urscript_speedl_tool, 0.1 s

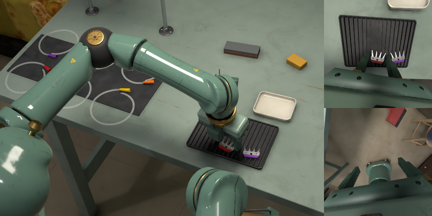R 16 891 426, 0 100 0, 24 0 -97, 110. L 61 1032 799, 12 98 15, 80 0 -60, 47. Camera 1062, -7 74 66, 100 10 0

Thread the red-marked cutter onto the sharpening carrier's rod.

speedl(in_tool([0.000, 0.000, 0.000, 0.00, 0.00, 0.00]), a=5) # right
rq_move(0) # right
speedl(in_tool([0.000, 0.002, 0.018, -0.04, 0.03, 0.03]), a=5) # left
rq_move(147) # left
